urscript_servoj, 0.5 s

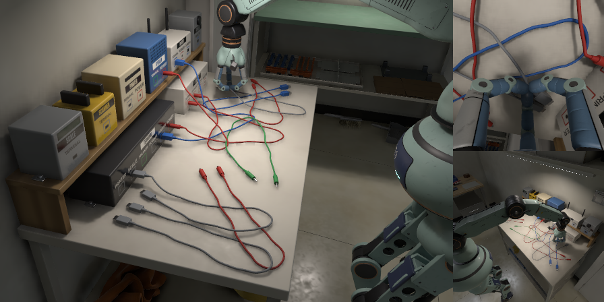R joints 23 62 57 3 56 -14, 599 -266 31, 0 0 -100, 98 -18 0, 1, tips 0 -8 131, 9 4 132, -7 2 132. Torso joints 307. Base. Camera 324 915 565, 19 -82 -54, -97 -25 4
servoj([0.4082, 1.0865, 0.9909, 0.0443, 0.9773, -0.2491])
rq_move(254)
set_thumb([0.000, -0.008, 0.131])
set_index([0.009, 0.004, 0.132])
set_middle([-0.007, 0.002, 0.132])
set_torso([0.307])
set_base([0.000, 0.000, 0.0000])

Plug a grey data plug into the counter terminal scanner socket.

servoj([0.3424, 0.8279, 1.4200, 0.1060, 0.7788, -0.3298])
rq_move(255)
set_thumb([0.000, 0.003, 0.123])
set_index([-0.008, -0.005, 0.118])
set_middle([0.010, -0.005, 0.118])
